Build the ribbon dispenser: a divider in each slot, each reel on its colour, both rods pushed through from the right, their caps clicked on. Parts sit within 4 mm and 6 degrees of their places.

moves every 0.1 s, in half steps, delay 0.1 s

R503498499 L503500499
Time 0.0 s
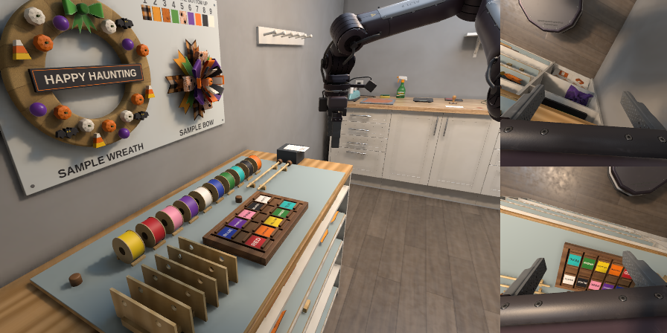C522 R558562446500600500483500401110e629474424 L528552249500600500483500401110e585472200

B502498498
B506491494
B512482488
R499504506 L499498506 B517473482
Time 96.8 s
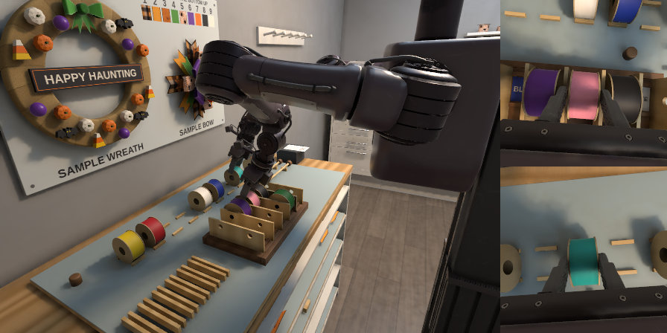C522 R479614522464591522550499586041e572517510 L493608450463590521550500587048e490509377

R503498499500500500490
R503498499500500500490
hold
hold
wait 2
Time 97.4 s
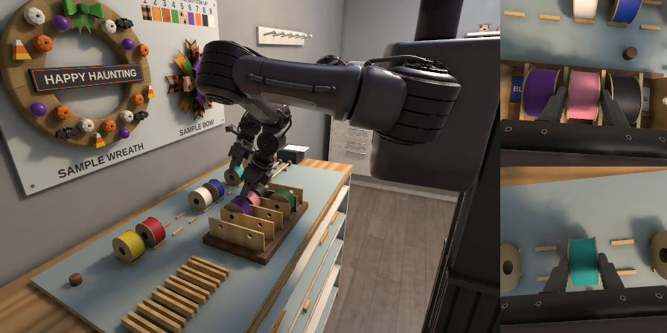C522 R479614522464591521550500586040e572517511 L493608450463590521550500586048e490509377

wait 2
R505482498 L502484496
R506462496 L498468499
R510434492 L486452507
R516414485 L467448515500500500512
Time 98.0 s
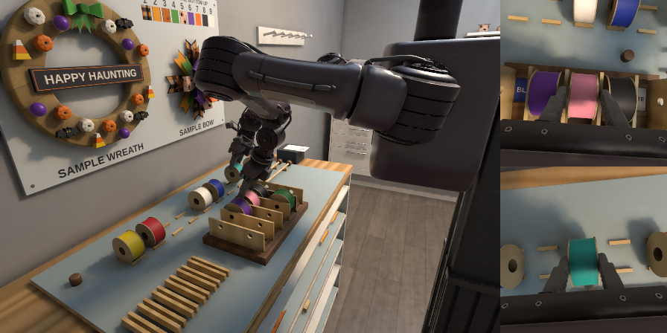C522 R480609522464591521550500586040e573515511 L492604451463590522550500586048e490507376

R529410471 L441466528
R541422455 L423490539
R552448438 L413502541
R563474425e528480511 L412504543500500500500
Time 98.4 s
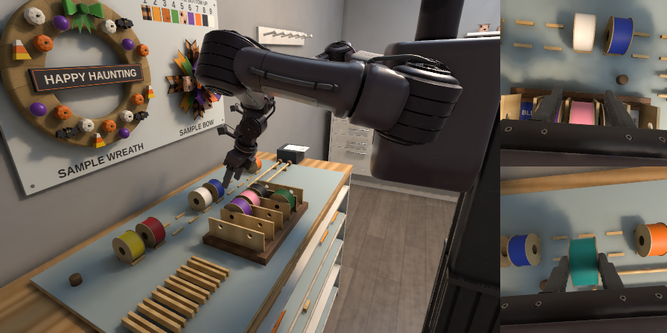C522 R487591514464591521550500586040e580505514 L478598458463591521550500587060e491505376

R568490419e523486508 L414504544
R568496419e515490505 L416504543
R567500416e508492502 L423512538
R567500416 L436520530
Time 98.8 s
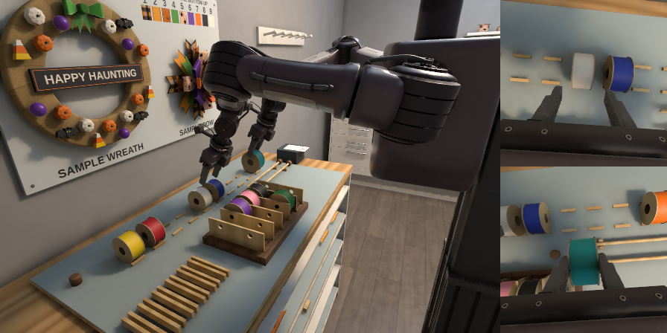C522 R501589497464591521550500586040e587502517 L459600468464591521550500587060e493509383

R567500416 L458520520
R567498416 L475514511
R567498416 L492506503
R566498418500500500500e470474475
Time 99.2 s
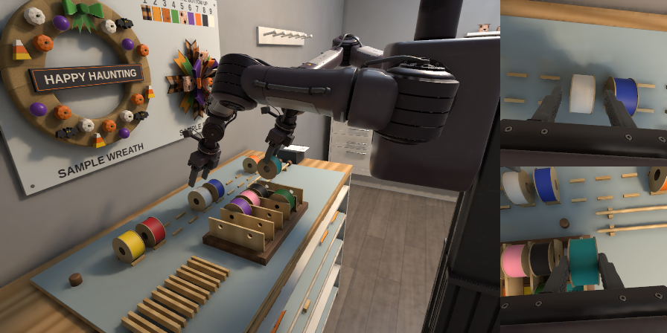C522 R515589480464591521550500586040e587500516 L450604473464591521550500587060e495514390

R562500423e465460466 L502498496
R555504433e462474467
R535514457e470498480
R515520481e480510491
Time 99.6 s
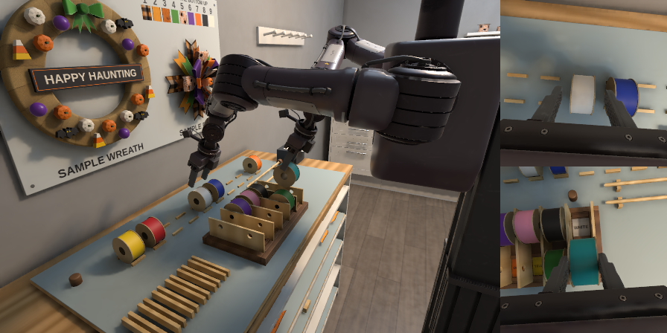C522 R528590464463591521550500587040e579494510 L450604472463591521550500587060e495514390

R505514494
hold
hold
hold
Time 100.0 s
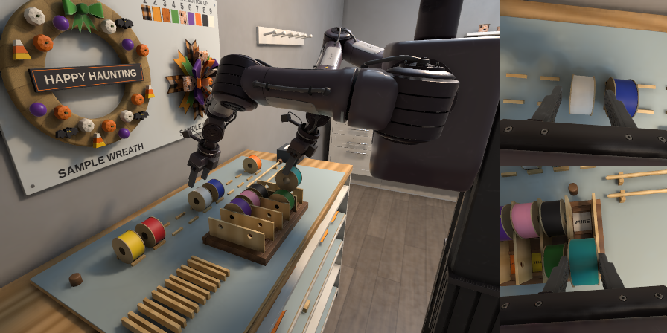C522 R529592463464591521550500586040e576495508 L450604473464591521550500587060e495514390

hold
hold
hold
R498500499
hold
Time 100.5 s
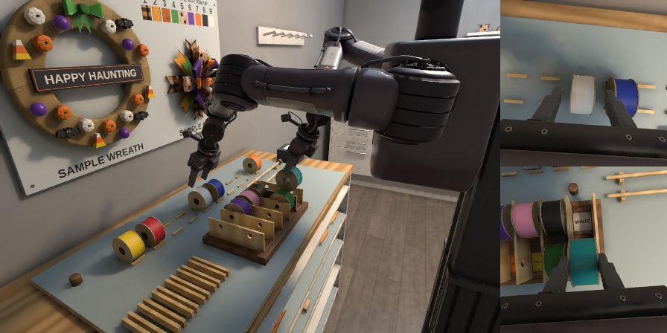C522 R529592463464591521550500586040e576495508 L450604473463591521550500587060e495514390

hold
R503498497
hold
R502506496 L503504497
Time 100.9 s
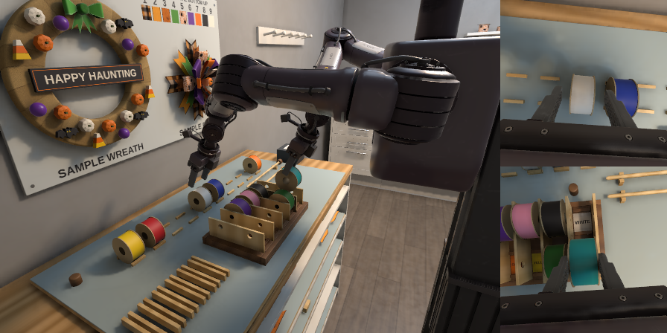C522 R528592463464591521550500586040e576495508 L450604473463591521550500587060e495514390

R502522496 L503514497
R502542496 L502526496
R501560498 L502538496
R503560499 L502540496
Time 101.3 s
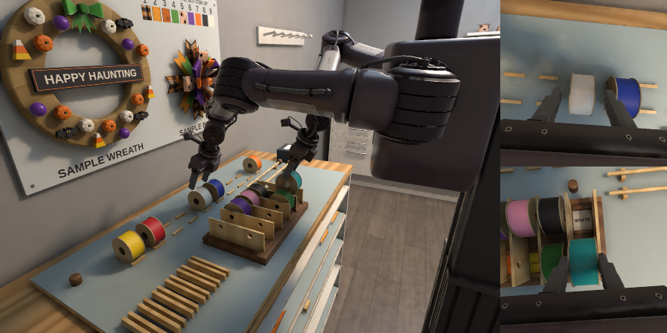C522 R528598463464591521550500586040e574498508 L451607473463591521550500587060e496516391

R503544497 L502526496
R503522497501500503510 L503512497500500500460
R503508497501500503508 L503504497500500500460
R503502497500500500500 L503500497500500500460
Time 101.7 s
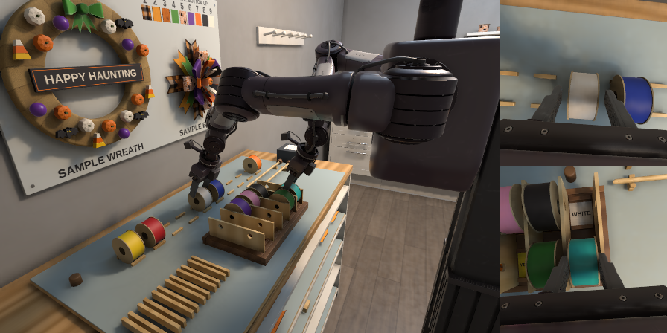C522 R528608463463591521550500586040e571505508 L450614473464591521550500587060e496520392

L502498496
L502498496500500500460
L502498496500500500460
L502498496500500500490
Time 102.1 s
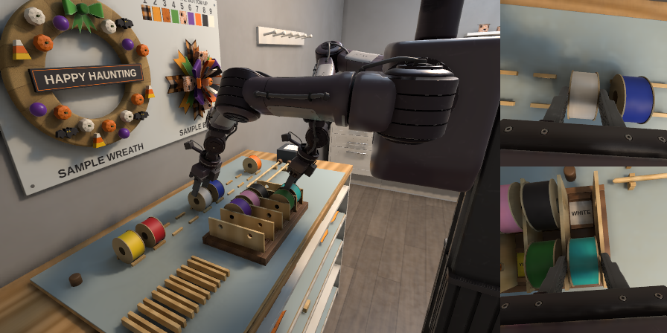C522 R529608463463591521550500586048e571506508 L451614472464591521550500587040e496520392

L502498496500500500490
L502498496500500500490
hold
R501498498
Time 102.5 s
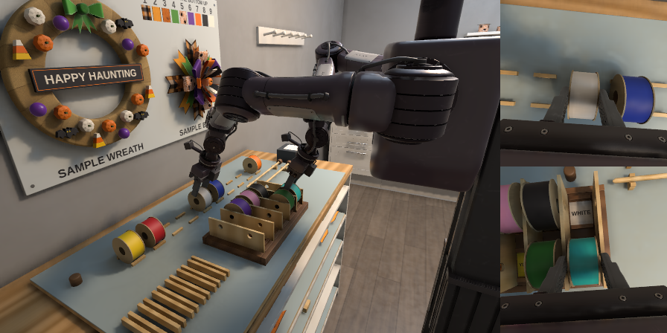C522 R529608463463591521550500586048e571506508 L451614472464591521550500587040e496520392

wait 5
L503498497
hold
hold
hold
R502482496 L503482497
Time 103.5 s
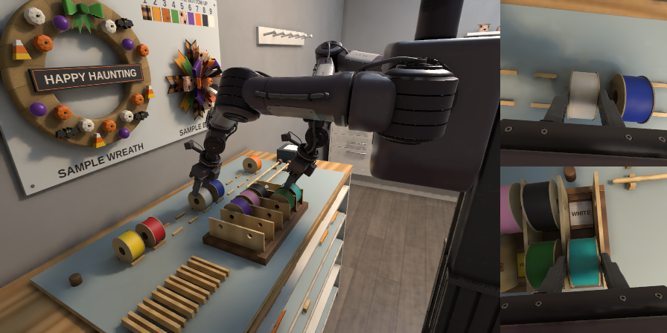C522 R528608463463591521550500586048e571506508 L451614472464591521550500587040e496520392

R500466500 L506464496
R496452518e535466516 L507436494
R488448541500500500512 L510414492e499448488
R478466567 L520402494
